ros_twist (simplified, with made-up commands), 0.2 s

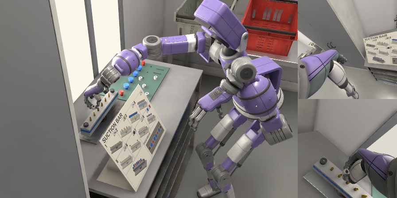R 724 -190 930, -1 0 -100, 83 -56 -1, 13, tips 15 33 124, 23 62 125, 6 60 125, -10 43 56. L 434 389 1221, 0 0 -100, -100 0 0, 96, tips 15 12 123, 21 -106 124, 4 -106 125, -13 -107 122. Base. Camera 953 1166 2033, -28 -73 -62, -93 36 0

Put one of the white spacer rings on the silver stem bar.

right_twist: {linear: {x: 0.008, y: 0.006, z: -0.032}, angular: {x: 0.00, y: 0.00, z: 0.00}}
right_gripper: {position: 0.000}
right_thumb: {thumb_x: 0.000, thumb_y: 0.000, thumb_z: 0.000}
right_index: {index_x: 0.000, index_y: 0.000, index_z: 0.000}
right_middle: {middle_x: 0.000, middle_y: 0.000, middle_z: 0.000}
right_ring: {ring_x: 0.000, ring_y: 0.000, ring_z: 0.000}
left_twist: {linear: {x: 0.000, y: 0.000, z: 0.000}, angular: {x: 0.00, y: 0.00, z: 0.00}}
left_gripper: {position: 0.096}
left_thumb: {thumb_x: 0.000, thumb_y: 0.000, thumb_z: 0.000}
left_index: {index_x: 0.000, index_y: 0.000, index_z: 0.000}
left_middle: {middle_x: 0.000, middle_y: 0.000, middle_z: 0.000}
left_ring: {ring_x: 0.000, ring_y: 0.000, ring_z: 0.000}
cmd_vel: {linear: {x: 0.000, y: 0.000}, angular: {z: 0.00}}
